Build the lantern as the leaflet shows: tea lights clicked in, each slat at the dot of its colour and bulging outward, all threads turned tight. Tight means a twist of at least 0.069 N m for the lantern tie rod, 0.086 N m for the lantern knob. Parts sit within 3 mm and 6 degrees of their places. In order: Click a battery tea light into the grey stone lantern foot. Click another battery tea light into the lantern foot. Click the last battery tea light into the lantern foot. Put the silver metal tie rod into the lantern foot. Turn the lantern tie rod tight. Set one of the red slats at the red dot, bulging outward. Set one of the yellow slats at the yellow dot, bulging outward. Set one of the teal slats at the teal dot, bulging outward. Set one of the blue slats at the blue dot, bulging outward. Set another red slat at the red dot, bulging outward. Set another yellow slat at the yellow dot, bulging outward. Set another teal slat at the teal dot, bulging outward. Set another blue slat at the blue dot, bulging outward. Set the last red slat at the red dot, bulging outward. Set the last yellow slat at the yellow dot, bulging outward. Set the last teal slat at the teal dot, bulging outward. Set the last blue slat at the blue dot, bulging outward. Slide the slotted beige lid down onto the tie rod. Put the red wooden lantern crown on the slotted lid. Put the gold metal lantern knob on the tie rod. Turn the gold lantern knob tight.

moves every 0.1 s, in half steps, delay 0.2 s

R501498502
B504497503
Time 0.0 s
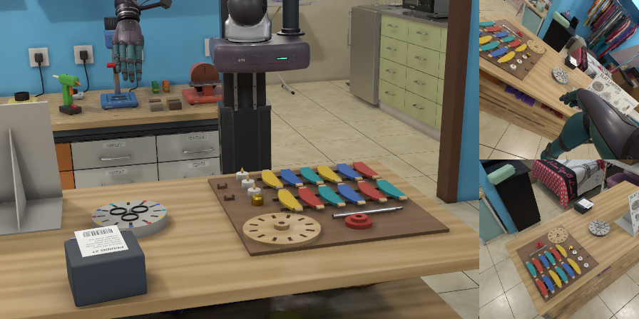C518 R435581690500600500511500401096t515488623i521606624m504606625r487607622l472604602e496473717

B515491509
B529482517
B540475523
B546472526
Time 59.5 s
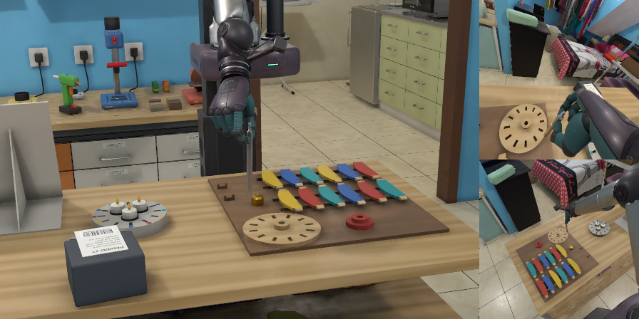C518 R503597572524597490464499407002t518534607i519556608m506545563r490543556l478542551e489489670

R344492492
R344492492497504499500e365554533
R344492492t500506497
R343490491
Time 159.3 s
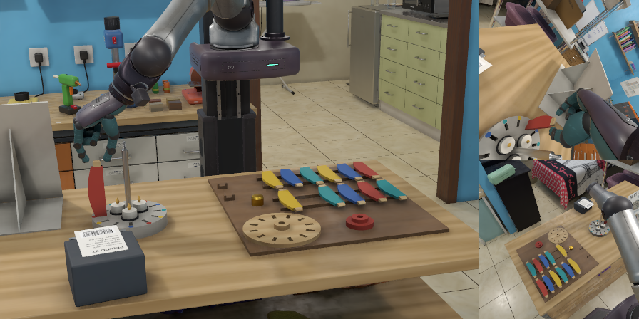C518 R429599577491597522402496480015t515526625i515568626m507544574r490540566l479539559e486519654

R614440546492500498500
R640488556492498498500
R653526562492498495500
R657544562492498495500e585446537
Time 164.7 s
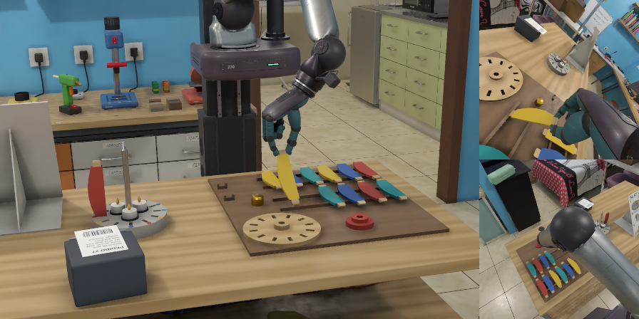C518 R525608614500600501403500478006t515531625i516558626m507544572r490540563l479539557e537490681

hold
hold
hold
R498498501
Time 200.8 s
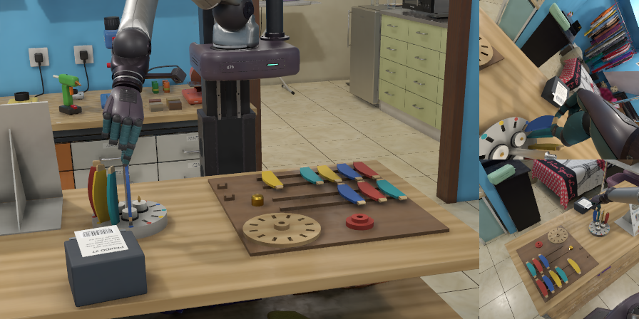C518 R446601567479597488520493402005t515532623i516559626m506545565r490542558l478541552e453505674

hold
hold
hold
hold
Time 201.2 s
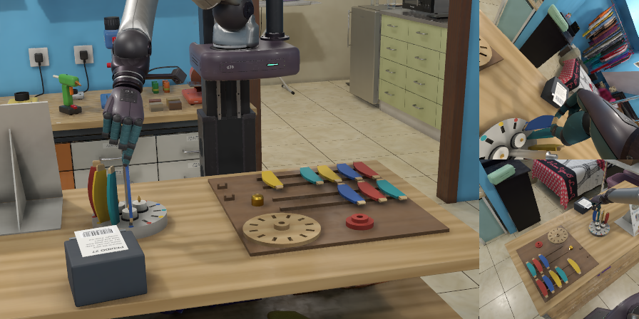C518 R446601566479597488520492402005t516532624i516559626m506545565r490542558l478541552e452505674

R499498503
hold
hold
R499500503504496502500
R499500503508492505500
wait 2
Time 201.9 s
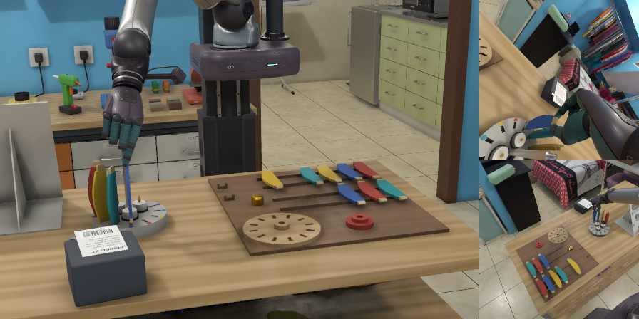C518 R446601567479597488521492402005t516532624i516559626m506545565r490542558l478541552e452505674

hold
hold
hold
hold
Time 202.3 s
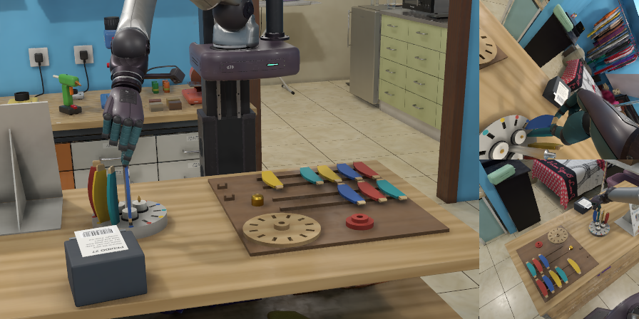C518 R446601567477597490524496403005t516532624i516559626m506545565r490542558l478541552e451506674

R503500501501500502500
R503502501t499507498
R504506502
R502508503
R502510503
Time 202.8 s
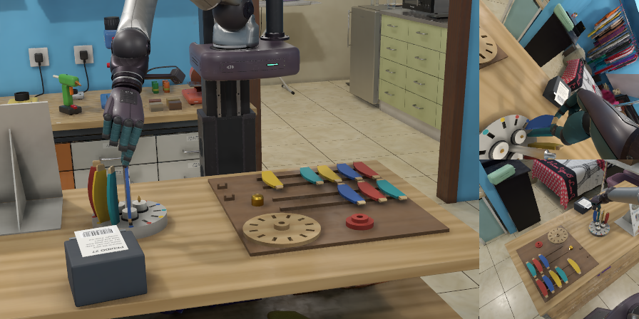C518 R446602567477597491524496403005t515532624i516559626m506545565r490542558l478541552e452507674

R501512502
R501498502
Rt502507498
hold
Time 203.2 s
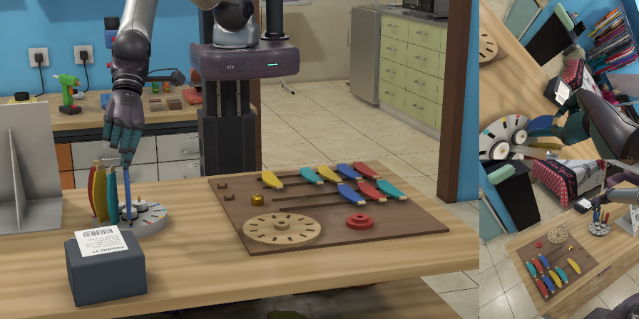C518 R446603566476597490524496403005t514532624i516559626m506545565r490542558l478541552e452507673

hold
hold
hold
hold
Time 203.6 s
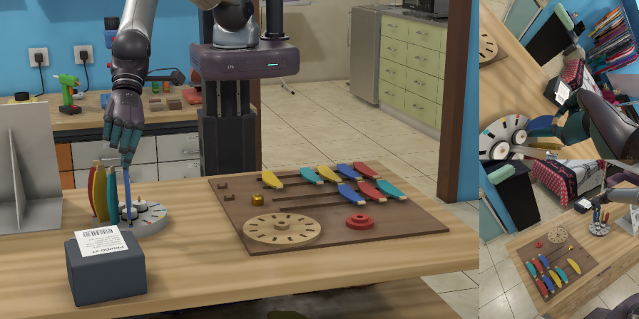C518 R446602567477597491524496403005t515532624i516559626m506545565r490542558l478541552e452507673

R501496502
R501492502
R501490502
R501488502
hold
R502494503
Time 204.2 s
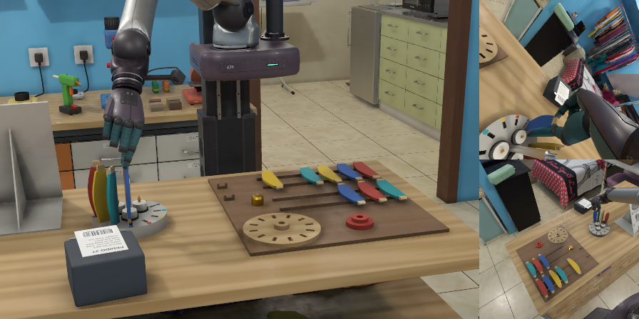C518 R446602566477597491524496403005t515532624i516559626m506545565r490542558l478541552e452507674

hold
hold
hold
R502498503496504498500
R503498505495506496500
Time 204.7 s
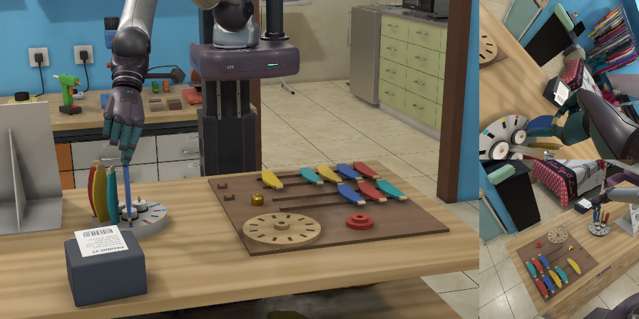C518 R446601567477597491524496403005t515532624i516559626m506545565r490542558l478541552e452506674

R504498507495506496500
R503498505
hold
hold
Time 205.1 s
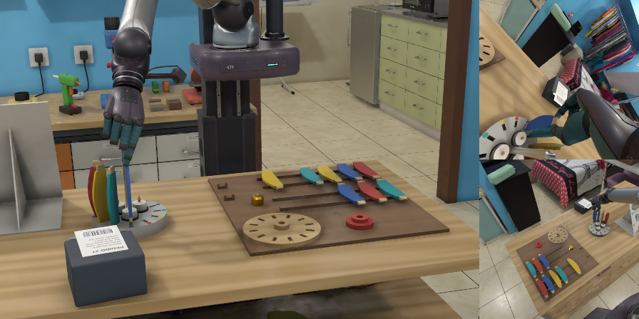C518 R446601567478597489521494402005t515532624i516559626m506545565r490542558l478541552e453505674

hold
R501500502
R501502502
R501506502
R501506502
R502510503
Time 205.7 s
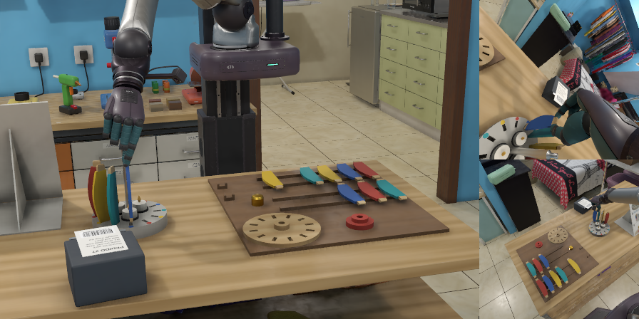C518 R446601567478597489521494402005t515532624i516559626m506545565r490542558l478541552e453505674

R502510503
R502512503
R501512502
R501514502
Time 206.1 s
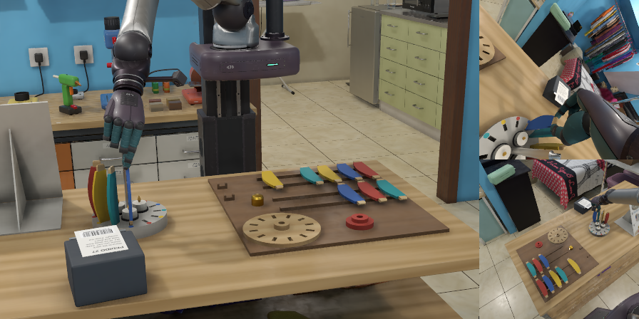C518 R446603567478597489521494402005t515532624i516559626m506545565r490542558l478541552e453506673

R501514502
hold
hold
R501498502
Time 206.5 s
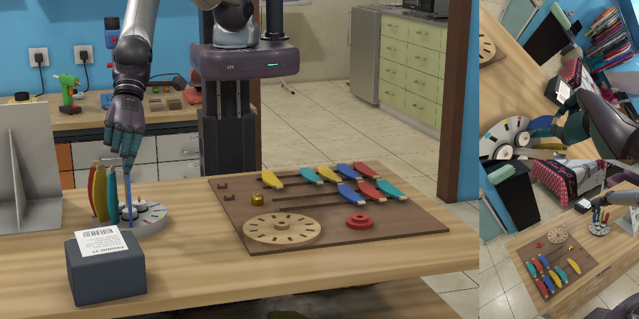C518 R446605567478597489521494402005t515532624i516559626m506545565r490542558l478541552e453508673

hold
hold
R500498504
hold
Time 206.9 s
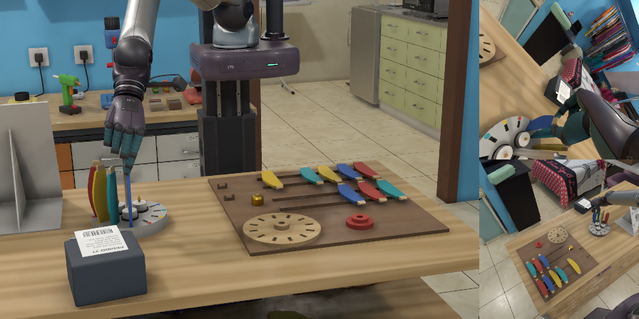C518 R446605567478597489521494402005t515532624i516559626m506545565r490542558l478541552e453508673

hold
Rt501506499i501494499
Rt500502500i500498500
Rt500499500i500501500
R502498503501500502500t500497500i500503500
Rt500495499i499505499
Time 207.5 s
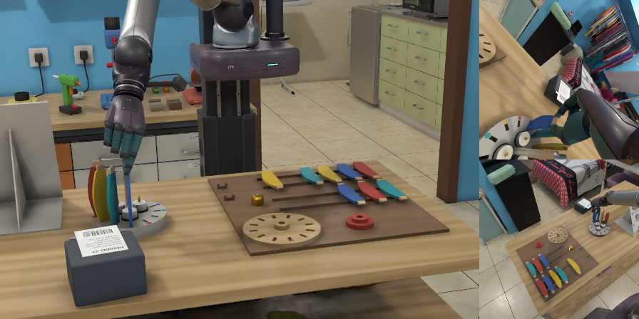C518 R446605567478597489521494402006t515531624i515560626m506545565r490542558l478541552e453507673

Rt500493500i499509499m500499503r500500502l500500502
Rt500497500i499507499m500499504r500500504l500500503
Ri500503500r500499503l500499503
Rm500498504r500500502l500500503
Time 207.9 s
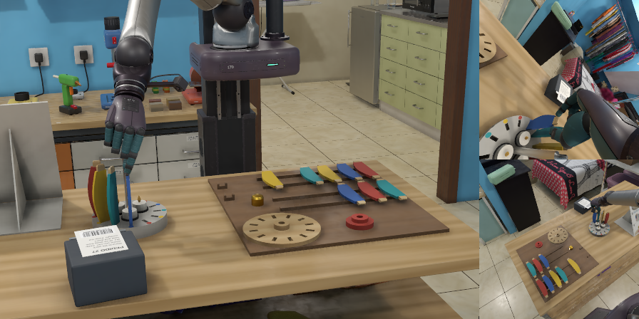C518 R446605567478597490521494402015t515525624i515568625m506544567r490542560l478541554e453507673

Rm500499504r500500502
Rr500500502l500500502
R501496502m500500502r500500502
R502492503m500501502r500500502
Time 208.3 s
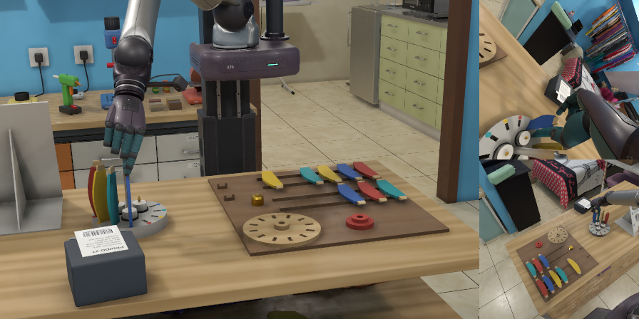C518 R446605567478597490521494402014t515526624i515568625m506542571r490542562l478541557e453507673

R514474508499504498500l501500501
R531458516499510498500
R569462530501522497500m500501501r500499501l501499501
R605482547503534493500
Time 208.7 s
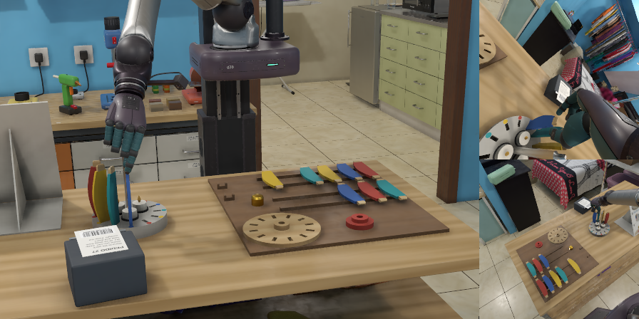C518 R448603568478597490519494402014t515526624i515568625m506543573r490542565l478540558e455504673

R631502557503544493500r500499501
R639514563502552492500l500499501e744446474
R640516565500554493500
R641518567499554491500
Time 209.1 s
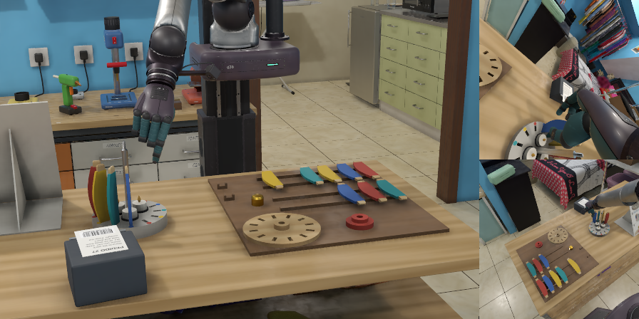C518 R463602575480598495502495400015t515526624i515568625m506544574r490541566l479539559e474494670

R643520566499554491500
R646522566499554491500
R646524566497554492500
R646526566497554492500e674542558
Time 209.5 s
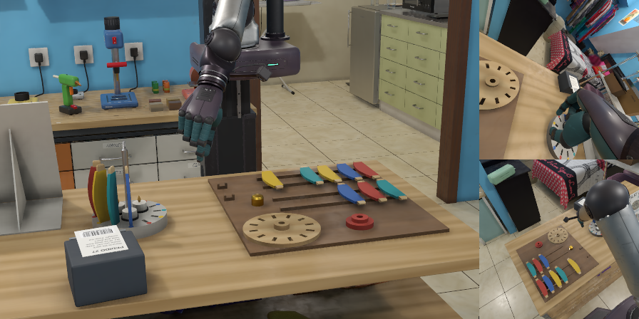C518 R486605585485599500473496404015t515526624i515568625m506544574r490540566l478539560e513491670

R644528567497554492500
R645530569497552492500
R644530570497552492500
R645528569496552493500
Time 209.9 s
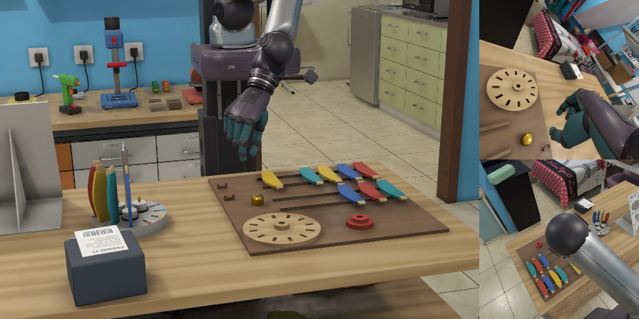C518 R512610597491600503443497418015t515526624i515568625m506544574r490540566l478539560e547498682

R643528568496552493500
R644528567496552493500
R643528568496552493500
R644528570495552492500
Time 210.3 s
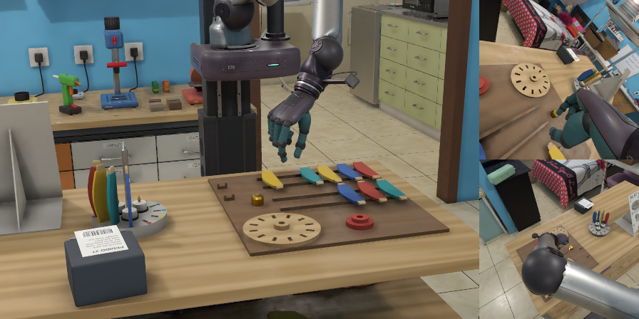C518 R535615608496600502422498438015t515526624i515568625m506544574r490540566l478539560e563505694

R644530570493552493500
R643532568493552493500
R623538560495544496500
R598544547496534498500
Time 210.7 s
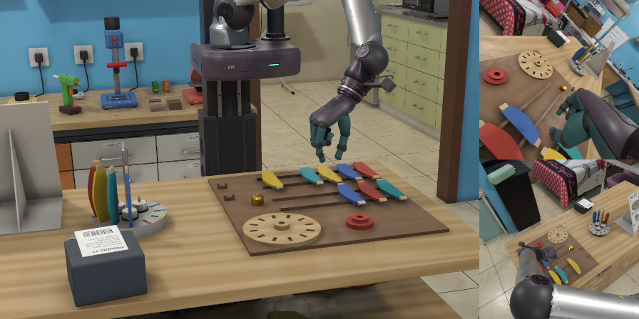C518 R555619618499600499409499460015t515526624i515568625m506544574r490540566l478539560e571511701

R561536533499520498500
R530522517499510498500
R510508508
hold
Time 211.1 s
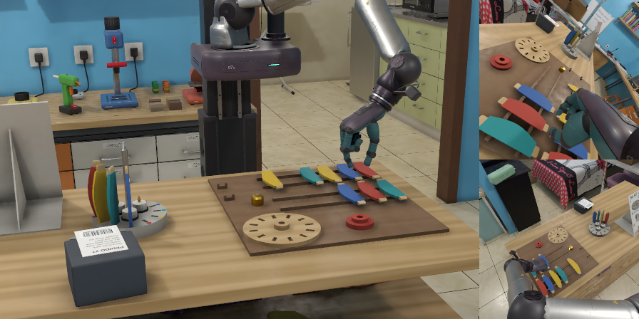C518 R571625625500600497403499477015t515526624i515568625m506544574r490540566l478539560e576522704

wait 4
R496498500
R494498499
hold
hold
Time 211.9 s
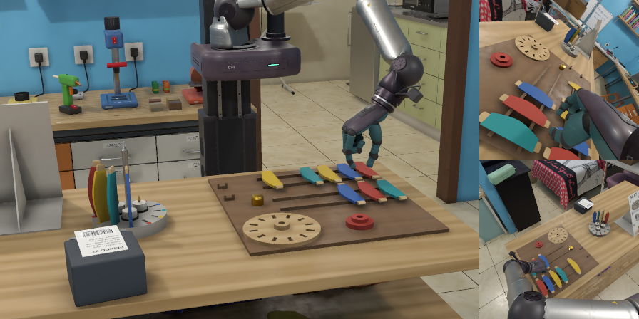C518 R572626625500600497403500478015t515526624i515568625m506544574r490540566l478539560e576522704

hold
R497524502
R497548502
R497562502
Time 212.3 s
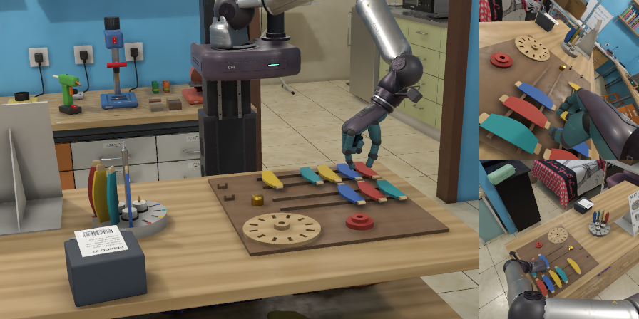C518 R571626625500600497403500478015t515526624i515568625m506544574r490540566l478539560e576522704

R497556499
R497536499
hold
hold
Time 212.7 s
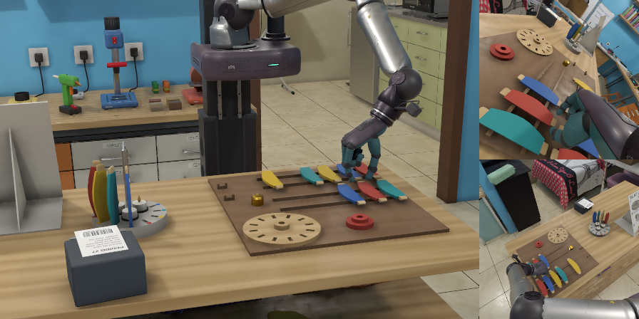C518 R571635625500600497403500478015t515526624i515568625m506544574r490540566l478539560e577529702

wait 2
Rt500504500i500495500
hold
Rt500504500i500495500
Rt500503500i500494500
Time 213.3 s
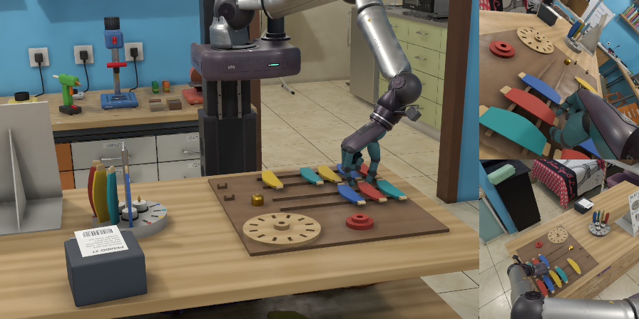C518 R571636625500600497403500478012t515528624i515565626m506544574r490540566l478539560e577529702

Rt500503500
Rt500503500i501494500
Rt500501500i501497499
Rt500502499m500500498r500500499l500501498
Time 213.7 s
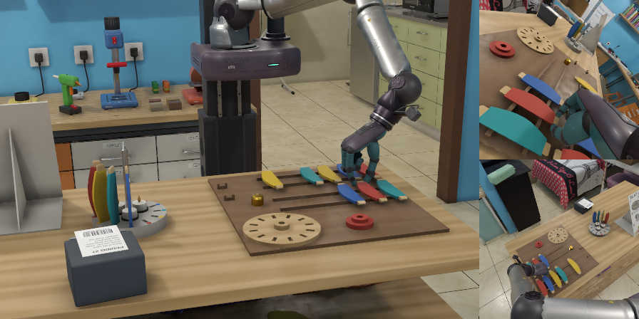C518 R571636625500600497403500478006t515531624i515560626m506544574r490540566l478539560e577529702

R498490501r500500498
R498474501i500498499m500500497r500500497l501501498
R497446502l501500498
R497414502
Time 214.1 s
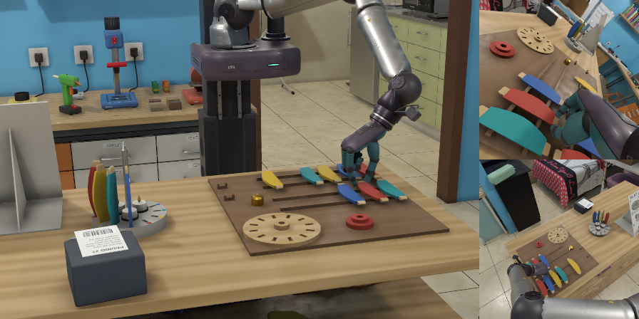C518 R571636625500600497403500478006t515531624i516559626m506544573r490540565l478539558e577529702

R497380502
R498356501
R499352503
R497364502
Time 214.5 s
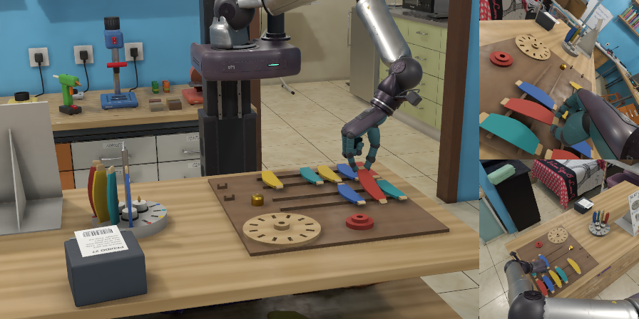C518 R571622625501600497403500478006t515531624i516559625m506544571r490540563l479539557e575517706

R497396502
R497438502
hold
hold
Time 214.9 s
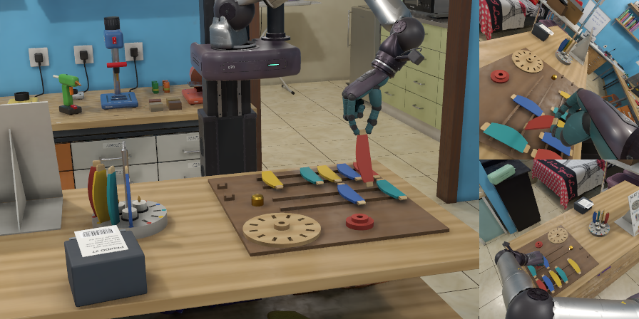C518 R571602625501600497403500477006t515531624i516559625m506544571r490540563l479539556e572506709

R498496501
hold
R493496500500498500500t501504499i500497499m500500499
R469492489502488499500t501507499i500494499m500500497r500501498l500501498
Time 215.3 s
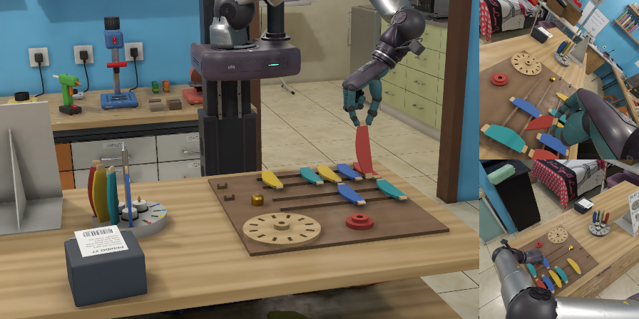C518 R571600625500600497403500478006t515531624i516559625m506544571r490540563l479539556e571506709

R439486475503474498500i501494498r500500497
R401484456507454496500m500500497r500500497l500500498
R372484444510440494500t501507498i501493498m500500497r500501497l500501498
R355486435515430493500t501508498m500500497
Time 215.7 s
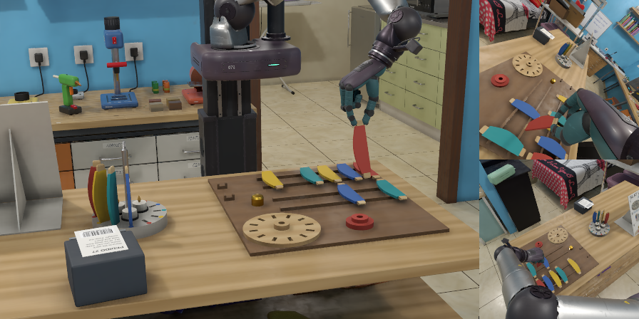C518 R566599623501600498405500470005t515532624i516558625m506544568r490541561l479540555e569502708

R349488432516426492500l500501498
R347488431517424494500
R347488431517424494500
R347486431518424495500
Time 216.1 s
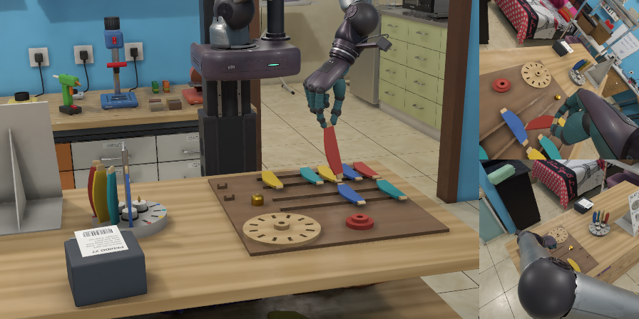C518 R548597614504600506419507442005t515532624i516559626m507544565r490542558l478541553e559493701

R349486432518424498500
R349486432513424501500
R350486434508424505500
R350486434500424507500
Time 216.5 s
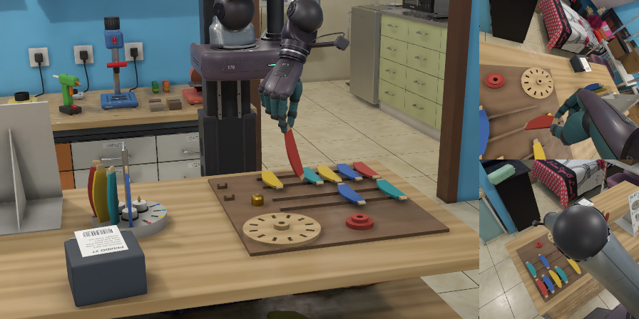C518 R524596603501598519450517415005t515532624i516559626m507544565r490542558l478541552e536484687

R351486436495422510500
R351486436488422510500
R350488439482422509500
R351488440480422506500
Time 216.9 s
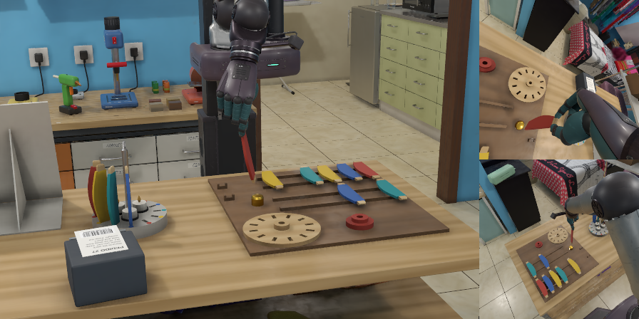C518 R501594591489597520488519403005t515532624i516559626m507544565r490542558l478541552e510482677

R352488442479422504500
R351488440478422502500
R351494440478424499500
R369512450480438498500
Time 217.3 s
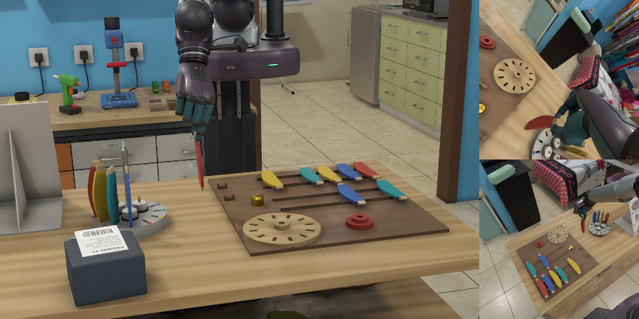C518 R477593581480598505530511405005t515532624i516559626m507544565r490542558l478541552e478487675

R397532464486456497500
R438534480492474498500
hold
hold
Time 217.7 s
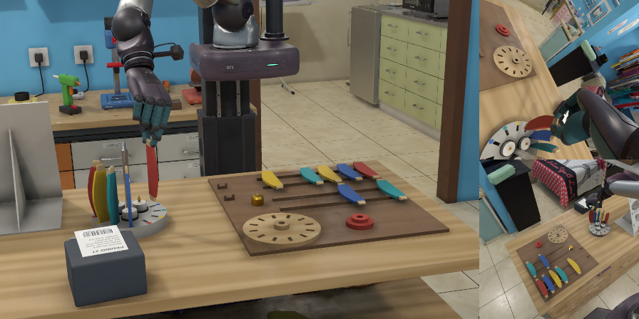C518 R455595570482597487563501422005t515532624i516559626m507544565r490542558l478541552e447509677

hold
hold
R501500502
hold
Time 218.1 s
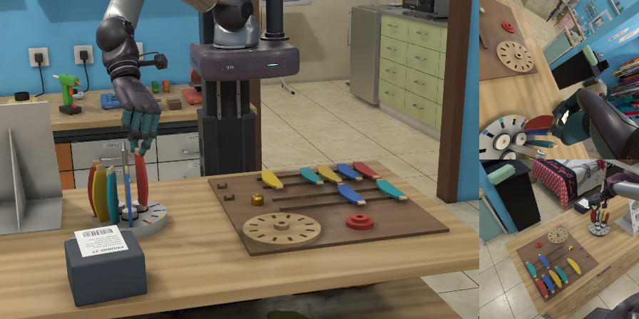C518 R452597569482597485566500425005t515532624i516559626m507544565r490542558l478541552e445511677

R503506505494500499500
R504522510487498499500
R504528514482498497500
R503522512
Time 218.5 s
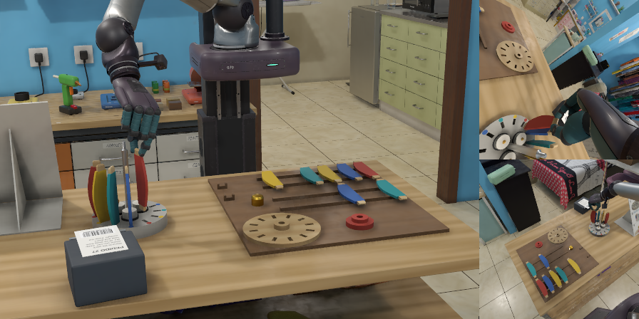C518 R452597569483597484566499425005t515532624i516559626m507544565r490542558l478541552e444511678

hold
R504502502
hold
hold
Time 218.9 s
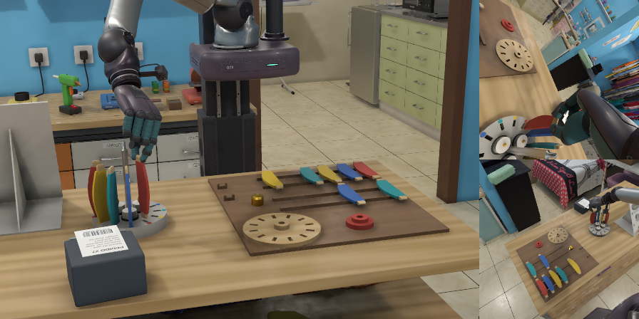C518 R453601570484596477566493426005t515532624i516559626m507544565r490542558l478541552e440513680

hold
hold
R502498503
R503498505
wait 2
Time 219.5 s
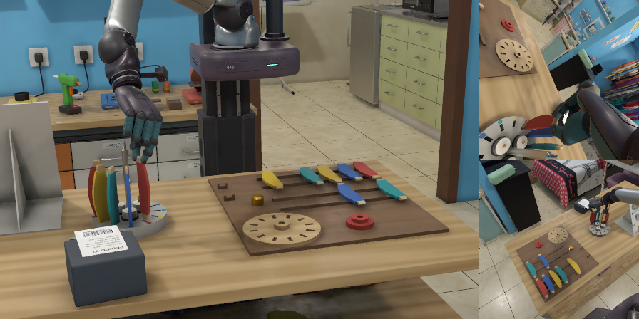C518 R453601570484596477566493426005t515532624i516559626m507544565r490542558l478541552e440513680

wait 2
R501498502499500503500
R501500502
R504502502
R504506502501498502500
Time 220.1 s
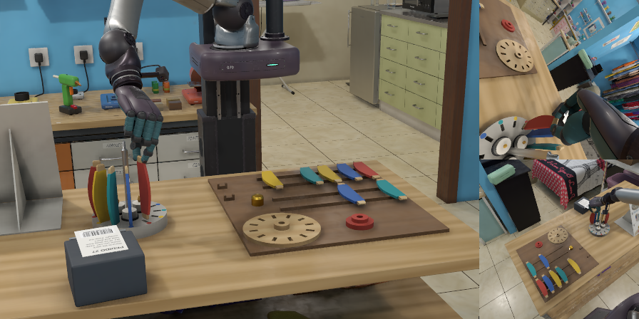C518 R453601570484596477566493426005t515532624i516559626m507544565r490542558l478541552e440513680

R502510503
R501512502
R501512502
R501512502
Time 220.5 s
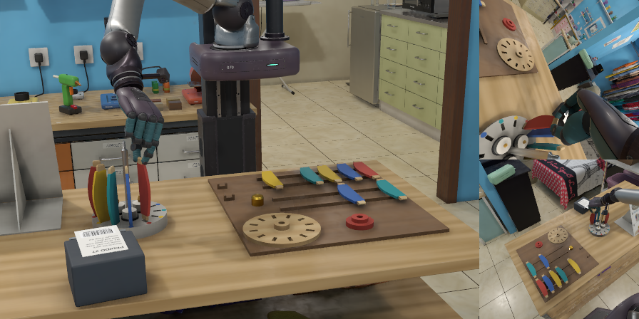C518 R453602570483596477567494426005t515532624i516559626m507544565r490542558l478541552e441513680

R502512503
R502514503
R502510503
hold
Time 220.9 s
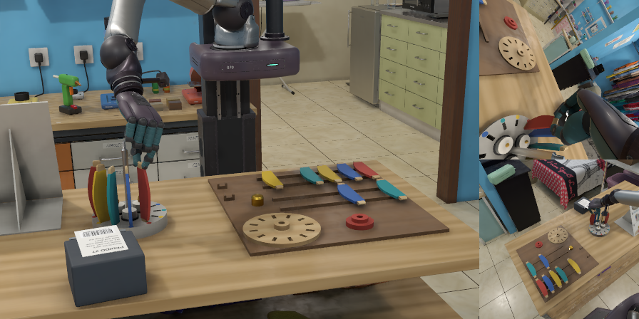C518 R453605570483596477567494426005t515532624i516559626m507544565r490542558l478541552e440515679

hold
Rt501505499i501496499
Rt500501500i500499500
Rt500498500i500501500
Rt500496500i499503500
